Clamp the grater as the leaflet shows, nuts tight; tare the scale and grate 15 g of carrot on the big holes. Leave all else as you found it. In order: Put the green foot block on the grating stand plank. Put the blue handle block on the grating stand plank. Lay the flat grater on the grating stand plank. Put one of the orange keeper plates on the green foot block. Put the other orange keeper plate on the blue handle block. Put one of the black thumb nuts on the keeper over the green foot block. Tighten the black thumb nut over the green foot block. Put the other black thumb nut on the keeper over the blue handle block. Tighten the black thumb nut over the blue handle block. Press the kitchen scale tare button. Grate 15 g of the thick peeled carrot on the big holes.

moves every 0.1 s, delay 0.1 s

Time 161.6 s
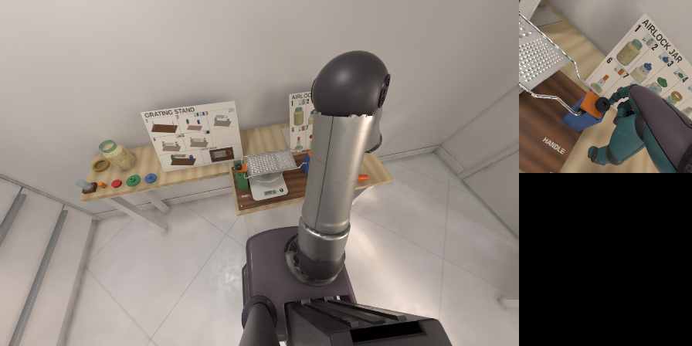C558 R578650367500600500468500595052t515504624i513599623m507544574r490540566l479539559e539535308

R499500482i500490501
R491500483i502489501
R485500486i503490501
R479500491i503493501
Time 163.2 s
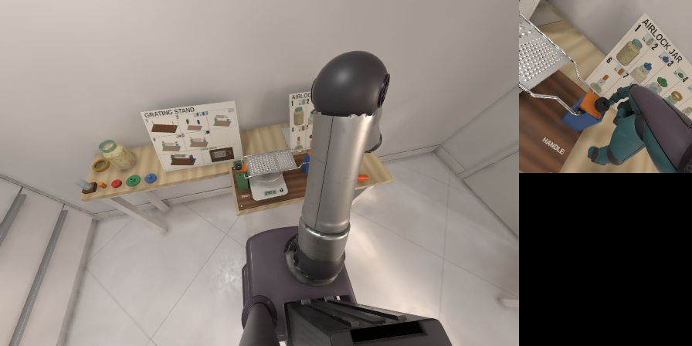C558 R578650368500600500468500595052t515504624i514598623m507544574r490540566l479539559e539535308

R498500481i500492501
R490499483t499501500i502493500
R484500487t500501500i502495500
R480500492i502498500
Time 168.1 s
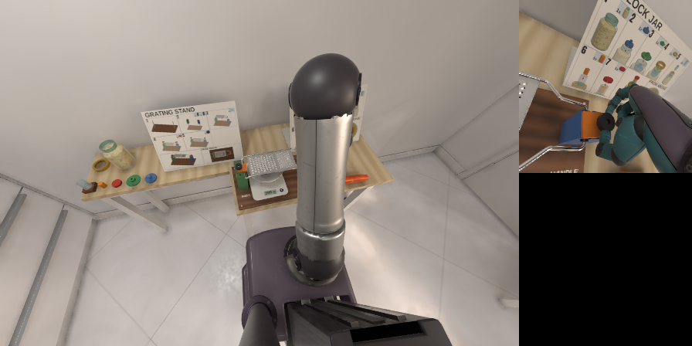C558 R572655376500600500519500598012t514528607i519566608m506544563r490541557l478541551e531536308

R501500498500514500500
R501500498500511500500
R501500498500510500500t508524487r500502499
R502500498500510500500
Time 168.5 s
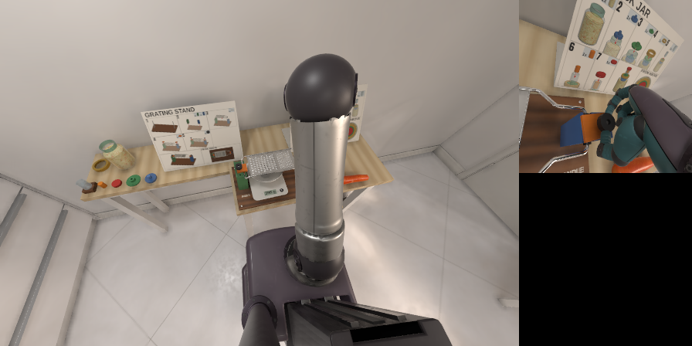C558 R572655376500600500533500594012t512528607i519566608m506545563r490542556l478542551e529535307

R502500498500509500500
R502500498500508500500
R502500498500507500500t510524487i503477486
R501500498500506500500
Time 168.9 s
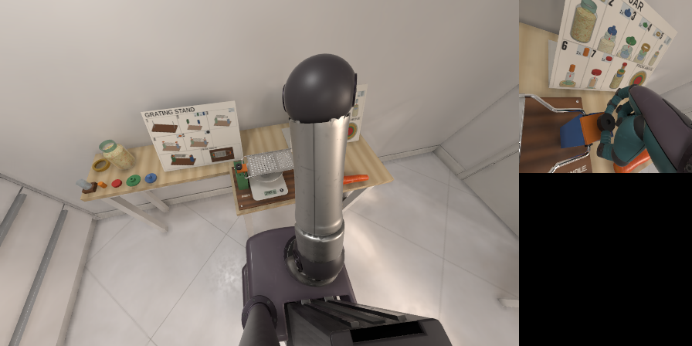C558 R572654376500600500541500591012t512528607i519565608m506545563r490543555l478542551e528535306

R501500498500506500500
R501500498500506500500
R501500499500500500500
hold
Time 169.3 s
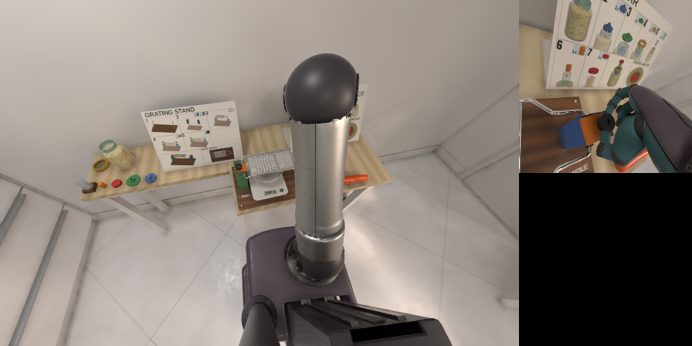C558 R572654376500600500546500589012t513528607i519566608m506545563r490543555l478542551e528535305

hold
hold
Rt510524486
R501500499500500500500t509521490i502479489
R501501499500496500500t504509496i500491496
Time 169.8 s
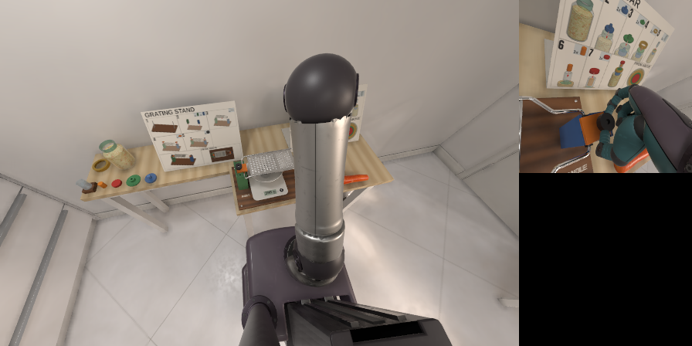C558 R572654376500600500544500590012t514528607i519565608m506545563r490543555l478542551e528535306

R501501498501491501500t499499500i499501500
R500502498501490501500t498497500i499503500
Rt499495501i500505500
R501500499500496500500t500494500i499506500m500499504r500498504l500499503
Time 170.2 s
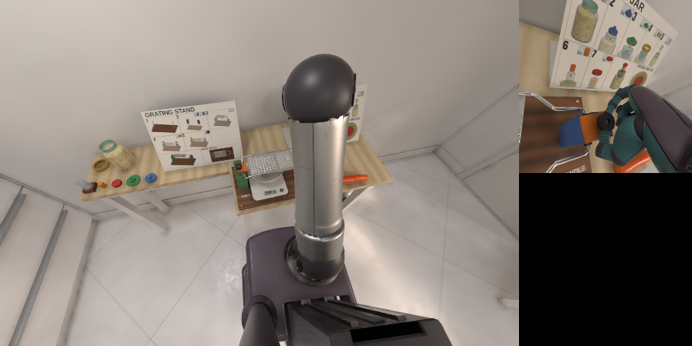C558 R572655376500600500537500593014t514526607i519567608m506545563r490543555l478542551e528535307

Rt502497499i498505499m500498507
Rt502499499i498502499m500499507r500498507l501498506
Rt502500500i499500500m500500506r500500504l501499503
Rt502500500m500501504r500500504
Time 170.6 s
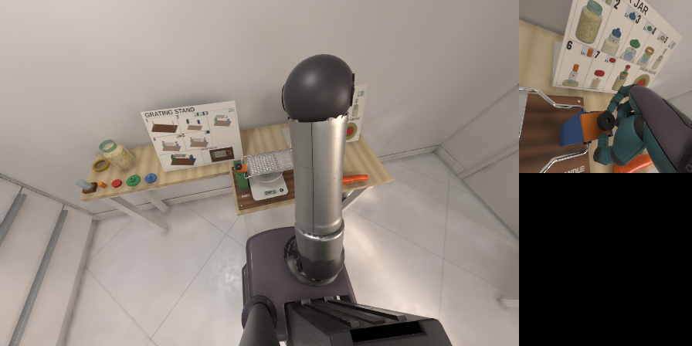C558 R572655376500600500534500594021t515521606i517573607m506543569r490541560l478540554e528536307

Rl500500502
R500499499m500500502r500500502
R500491499500501501500r500500502
R500481499501502502500l500500502
